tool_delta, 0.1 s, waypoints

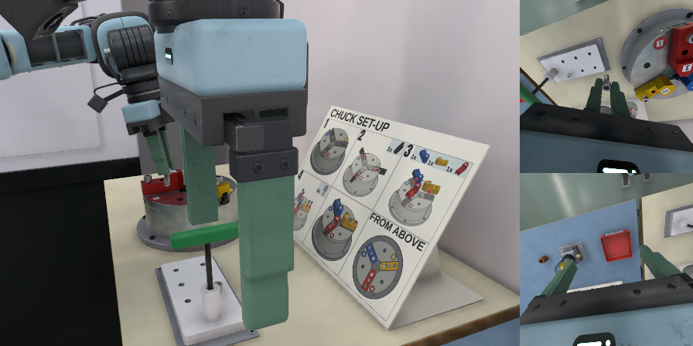R -22 113 217, 0 100 0, -36 0 93, 110. L -177 214 711, 17 98 -3, 13 1 99, 15. Base. Camera 413, -1 31 95, 100 2 0

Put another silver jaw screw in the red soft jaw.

R500500500500500500500 L539581493493500463485 B500500500
